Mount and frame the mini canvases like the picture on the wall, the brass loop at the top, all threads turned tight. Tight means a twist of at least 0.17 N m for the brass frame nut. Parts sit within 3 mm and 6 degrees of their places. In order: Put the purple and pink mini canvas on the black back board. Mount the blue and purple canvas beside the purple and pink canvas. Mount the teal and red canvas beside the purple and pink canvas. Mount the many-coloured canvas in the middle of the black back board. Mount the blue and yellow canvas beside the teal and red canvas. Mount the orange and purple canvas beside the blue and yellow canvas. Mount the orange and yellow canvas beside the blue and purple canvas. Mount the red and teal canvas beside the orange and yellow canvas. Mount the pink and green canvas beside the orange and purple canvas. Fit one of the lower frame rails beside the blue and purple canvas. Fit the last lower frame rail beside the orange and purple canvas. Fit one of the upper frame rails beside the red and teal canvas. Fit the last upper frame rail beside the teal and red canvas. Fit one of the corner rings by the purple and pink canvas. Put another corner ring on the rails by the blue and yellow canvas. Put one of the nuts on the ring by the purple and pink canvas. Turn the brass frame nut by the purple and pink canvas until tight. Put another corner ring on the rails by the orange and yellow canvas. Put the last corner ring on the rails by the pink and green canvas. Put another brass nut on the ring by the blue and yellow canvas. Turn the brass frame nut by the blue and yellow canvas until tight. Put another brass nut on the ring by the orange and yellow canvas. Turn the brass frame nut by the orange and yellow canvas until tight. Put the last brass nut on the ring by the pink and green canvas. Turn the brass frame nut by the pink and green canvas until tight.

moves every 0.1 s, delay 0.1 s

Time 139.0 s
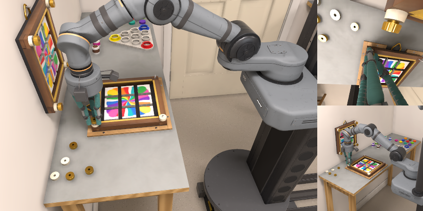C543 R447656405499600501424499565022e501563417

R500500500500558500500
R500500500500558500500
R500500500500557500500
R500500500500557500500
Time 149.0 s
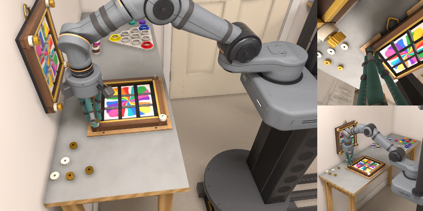C543 R447657405500600501501499600022e501563416

R500500501500558501500
R500500501500557501500
R500500501500558500500
R500500501500558500500
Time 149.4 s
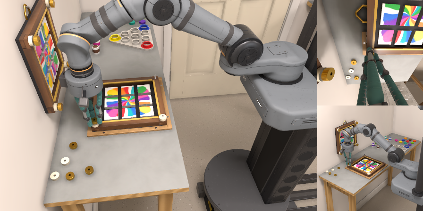C543 R447657405499600501577500563022e502562414

R500500501500558500500e500500500
R500500501500558500500
R500500501500554500500
R500500500500533501500
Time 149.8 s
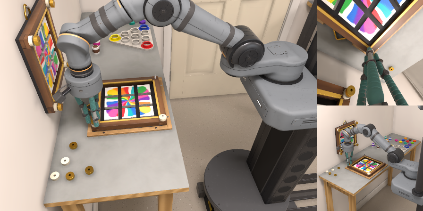C543 R447657405500600501598500481022e502563413

R500500500500511501500
R500500500500502500500
hold
hold
